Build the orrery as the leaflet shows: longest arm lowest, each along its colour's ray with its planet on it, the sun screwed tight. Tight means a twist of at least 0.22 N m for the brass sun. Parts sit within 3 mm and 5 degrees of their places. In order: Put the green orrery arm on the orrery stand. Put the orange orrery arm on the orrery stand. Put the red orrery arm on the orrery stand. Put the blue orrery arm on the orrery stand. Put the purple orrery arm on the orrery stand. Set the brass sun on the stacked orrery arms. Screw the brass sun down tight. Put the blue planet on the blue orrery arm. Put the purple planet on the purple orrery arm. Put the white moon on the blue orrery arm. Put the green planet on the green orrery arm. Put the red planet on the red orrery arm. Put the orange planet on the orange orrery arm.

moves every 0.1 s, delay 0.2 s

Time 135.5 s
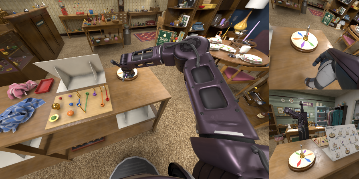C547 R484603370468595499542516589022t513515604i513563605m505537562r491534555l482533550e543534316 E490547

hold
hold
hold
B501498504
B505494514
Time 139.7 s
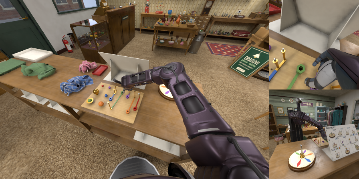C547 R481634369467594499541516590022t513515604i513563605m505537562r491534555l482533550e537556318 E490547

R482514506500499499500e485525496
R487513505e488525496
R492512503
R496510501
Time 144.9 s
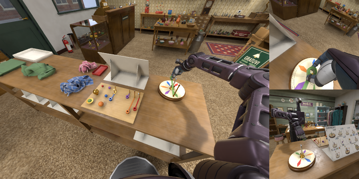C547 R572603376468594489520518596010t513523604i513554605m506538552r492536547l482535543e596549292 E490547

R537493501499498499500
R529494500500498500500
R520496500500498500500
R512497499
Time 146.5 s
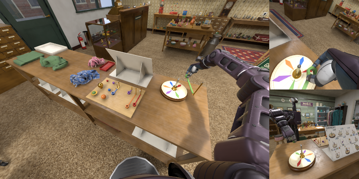C547 R594601377468594488516518597010t513523604i513554605m506538552r492536547l482535543e596551294 E490547

B469459549
B476469538
B484479526
B493490512
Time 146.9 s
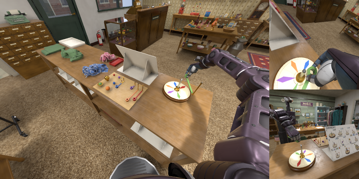C547 R593601377468594488516518597010t513523604i513554605m506538552r492536547l482535543e595551294 E490547

hold
hold
hold
hold
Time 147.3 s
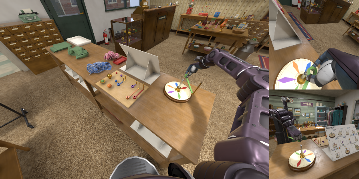C547 R593600377468594488516518597010t513523604i513554605m506538552r492536547l482535543e595551293 E490547

hold
hold
hold
R496504500
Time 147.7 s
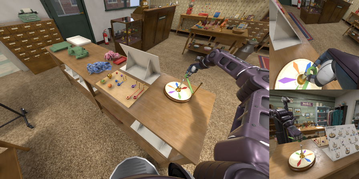C547 R593601377468594488516518597010t513523604i513554605m506538552r492536547l482535543e595551293 E490547

R494509501
R494510502
R495507501
R497507499500500499500
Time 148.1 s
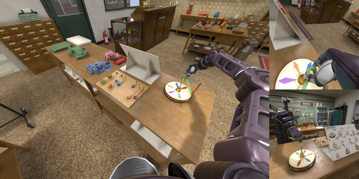C547 R592603378468594487516518597010t513523604i513554605m506538552r492536547l482535543e594552294 E490547

R498509498
R499510499
R499510499
R499512499
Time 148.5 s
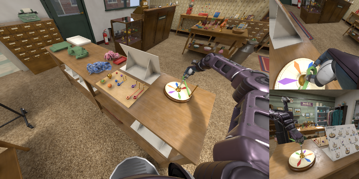C547 R591607378469594488516518597010t513523604i513554605m506538552r492536547l482535543e594554295 E490547

R499514498
R499518498
R499520499
R499522499
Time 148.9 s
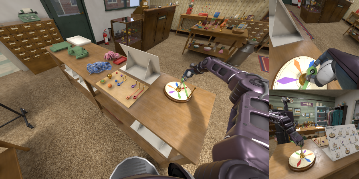C547 R591613378469594488516518597010t513523604i513554605m506538552r492536547l482535543e593557295 E490547

R499522498
R499521498
R499519499
R499515499
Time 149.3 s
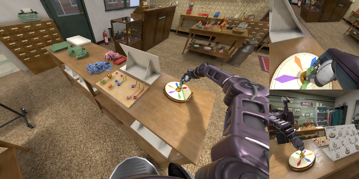C547 R591623378469594487516518597010t513523604i513554605m506538552r492536547l482535543e591562297 E490547

R499510498
R499504498
hold
hold
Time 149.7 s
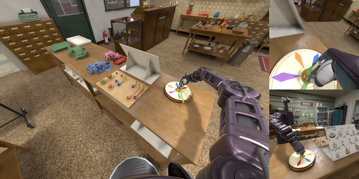C547 R591629378469594488516518597010t513523604i513554605m506538552r492536547l482535543e590565297 E490547

hold
R499499499t502517495i503485495
Rt499500500i500499500
Rt500498500i500502500
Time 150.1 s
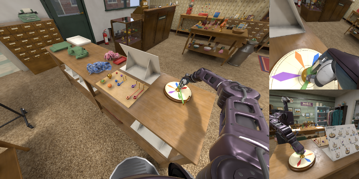C547 R591629378469594488516518597011t513523605i513555605m506538552r492536547l482535543e590566297 E490547

Rt500496500i499504500
Rt501491500i500509500m500499502r500500501l500500501
Rt501491500i500510500m500499506r500499505l501498503
Rt500493499i500505500m500498506r500499504l500499503
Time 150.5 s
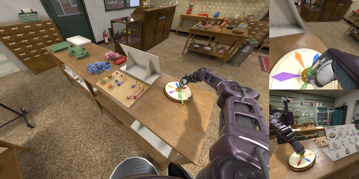C547 R591629378469594488516518597018t512518605i512560605m506538553r492536547l482535543e589566298 E490547

Rt500496499m500499506l501498503
R501496499i500498500m499500505r500498503l500499504
R505491498t500502500
R510488497r500499503
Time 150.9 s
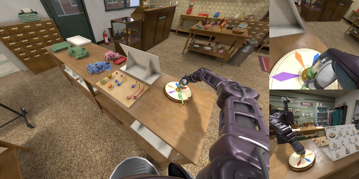C547 R591629378469594487516518597027t513511604i512565605m506536559r492534551l482533546e589565298 E490547

R516488495t500503501m500500501l500500501
R517490495
R514493496r500501501
R507496497t500501500
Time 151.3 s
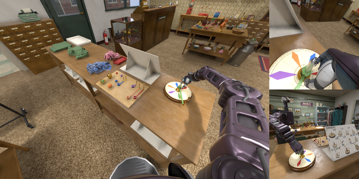C547 R597625377469594487516518597024t513513604i513564605m505536562r492533554l482533549e590564297 E490547

hold
R500498499
hold
hold
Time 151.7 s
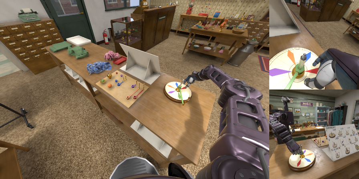C547 R600624377469594487516518597023t513515605i513564605m505536562r492534555l482533549e590564298 E490547

hold
R499488498t500501500i500499500
R498474498
R494458499502502501500e515475490
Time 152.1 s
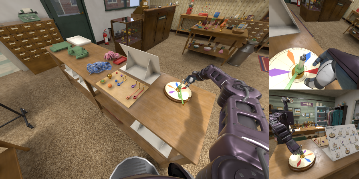C547 R600624377469594487516518597023t513515605i513564605m505536562r492534555l482533549e590564297 E490547

R486452501503505502500e516470487
R469459504506513504500e517474482
R452473508509520506500e515485483
R443487510511523507500e508491489
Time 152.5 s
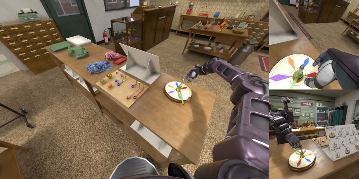C547 R596607378467594492521516597022t513515605i513564605m505536562r492534555l482533549e596552292 E490547

R441496511512523507500e500495499
R440501510512523507500e494505508
R438501511513524506500
R437500512514525504500
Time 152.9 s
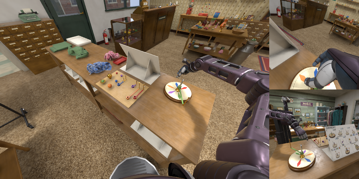C547 R573602383461590518550504587022t513516605i513563605m505536562r492534555l482533549e597551291 E490547

R435499513516526503500
R437499513516525503500
R439500512515524502500e444514538
R449506509512520501500e447514530
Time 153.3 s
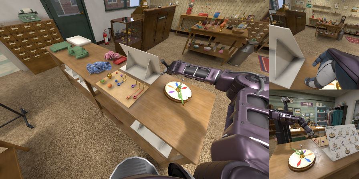C547 R548602389468581548577492564022t513516605i513563605m505536562r492534555l482533549e584556304 E490547

R461513506510515501500e453516522
R479518503506509500500
R492516501502504500500
R499511499
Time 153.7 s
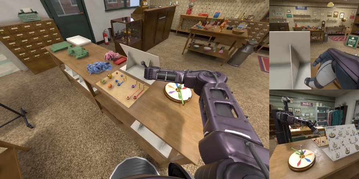C547 R530606393481572567590485540022t513516605i513563605m505536562r492534555l482533549e566562313 E490547

R500505499
hold
hold
hold
